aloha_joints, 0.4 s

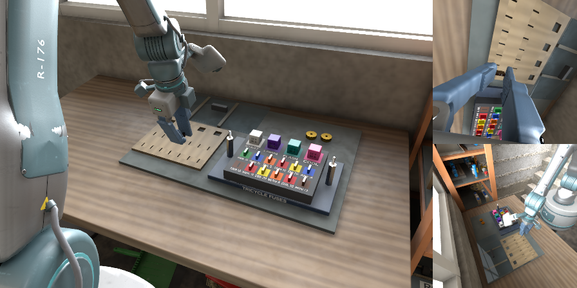R joints -16 27 117 -7 25 113, 533 131 89, 20 0 -98, 98 -1 20, 17. Torso joints 144. Base. Camera -29 -254 559, 71 38 -60, 44 -89 -4
[-0.280, 0.467, 2.051, -0.129, 0.431, 1.972, 0.19, 0.144, 0.000, 0.000, 0.000]

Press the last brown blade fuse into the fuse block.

[-0.038, 0.424, 2.132, -0.016, 0.368, 1.631, 0.00, 0.144, 0.000, 0.000, 0.000]
